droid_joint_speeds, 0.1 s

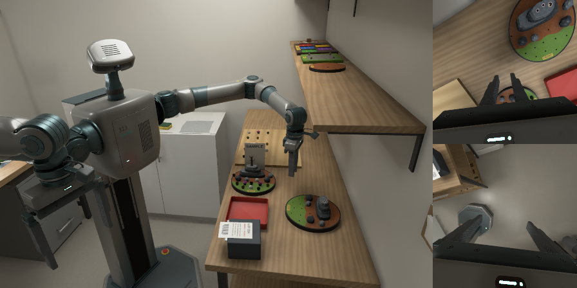R joints -9 119 20 118 -60 85 -146, 433 -443 321, 0 0 -100, 0 -100 0, 128. L joints 95 57 -102 94 92 -81 42, 623 403 93, 1 0 -100, 8 -100 0, 33. Torso joints 717. Base. Camera 975 -660 780, -52 73 -44, 83 55 -6

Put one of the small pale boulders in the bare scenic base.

[0.00, 0.01, 0.01, -0.02, 0.02, 0.02, -0.01, 0.00, 0.13, 0.54, -0.17, 0.29, -0.05, 0.00, 0.05, 0.75, -0.012, 0.000, 0.000, 0.00]
